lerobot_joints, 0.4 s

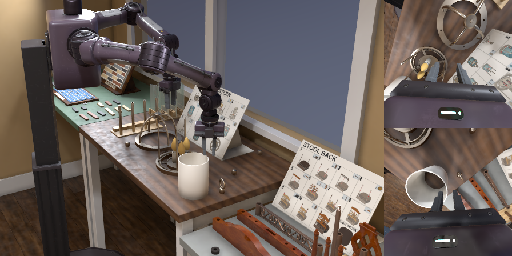R joints 97 54 -124 87 -62 5 56, 498 -353 183, 0 0 -100, 93 -38 0, 24. L joints 97 25 -112 99 -70 3 116, 462 83 234, 0 0 -100, 73 68 0, 42. Torso joints 926. Base. Camera -79 -1969 990, 28 88 -38, 95 -30 0
{"right_j1.pos": 96.9, "right_j2.pos": 53.8, "right_j3.pos": -123.5, "right_j4.pos": 87.1, "right_j5.pos": -62.4, "right_j6.pos": 5.4, "right_j7.pos": 55.6, "right_grip.pos": 22, "left_j1.pos": 96.8, "left_j2.pos": 25.0, "left_j3.pos": -111.5, "left_j4.pos": 98.7, "left_j5.pos": -70.3, "left_j6.pos": 2.9, "left_j7.pos": 116.3, "left_grip.pos": 38, "t1.pos": 926.3, "forward.pos": 0.0, "left.pos": 0.0, "turn_left.pos": 0.0}

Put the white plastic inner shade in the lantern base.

{"right_j1.pos": 96.1, "right_j2.pos": 53.8, "right_j3.pos": -123.1, "right_j4.pos": 86.6, "right_j5.pos": -62.0, "right_j6.pos": 5.1, "right_j7.pos": 55.3, "right_grip.pos": 22, "left_j1.pos": 107.5, "left_j2.pos": 38.1, "left_j3.pos": -116.7, "left_j4.pos": 103.7, "left_j5.pos": -71.4, "left_j6.pos": 9.4, "left_j7.pos": 107.1, "left_grip.pos": 38, "t1.pos": 926.3, "forward.pos": -0.1, "left.pos": 0.0, "turn_left.pos": 0.0}
